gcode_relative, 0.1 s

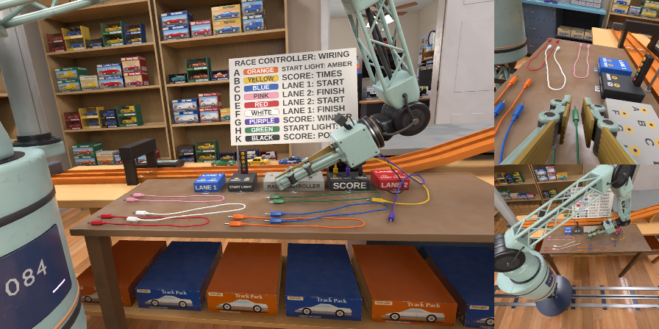R 480 457 57, -88 -2 -47, -3 100 0, 20. Base. Camera 514 -308 303, -17 95 -25, 99 16 -7

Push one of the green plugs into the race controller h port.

G91 G1 X-3.0 Y0.6 Z-6.5
